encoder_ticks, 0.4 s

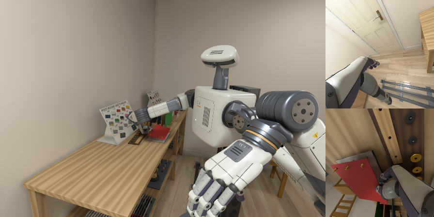R joints 69 9 107 73 60 76 108, 229 -596 52, -99 0 -14, 14 -9 -99, 0, tips 15 41 123, 23 51 126, 6 51 125, -10 43 56, -22 42 51. L joints -3 67 46 123 77 -103 16, 388 464 334, 0 0 -100, -100 0 0, 96, tips 15 12 123, 21 -106 124, 4 -106 125, -13 -107 122, -28 -104 102. Torso joints 690. Base. Camera 592 676 590, -32 -91 -25, -95 32 5
2835,2153,3262,2882,2728,2909,3278,0,15,41,123,23,51,126,6,51,125,-10,43,56,-22,42,51,2017,2812,2574,3444,2928,879,2225,96,15,12,123,21,-106,124,4,-106,125,-13,-107,122,-28,-104,102,690,0,0,2048

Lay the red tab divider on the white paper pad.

2836,2156,3264,2882,2730,2909,3274,8,16,33,123,23,60,126,6,58,125,-11,42,57,-21,41,52,2017,2812,2574,3444,2928,879,2225,96,15,12,123,21,-106,124,4,-106,125,-13,-107,122,-28,-104,102,690,0,0,2048
